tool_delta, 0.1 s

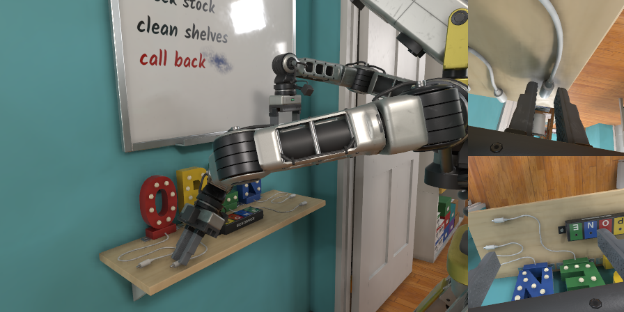R 153 118 991, 0 100 0, -63 0 -78, 110. L -137 361 714, -47 76 -44, 67 -1 -74, 21. Camera 381, -1 17 98, 100 4 0

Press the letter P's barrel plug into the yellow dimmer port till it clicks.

R500500500 L502501504500500500500
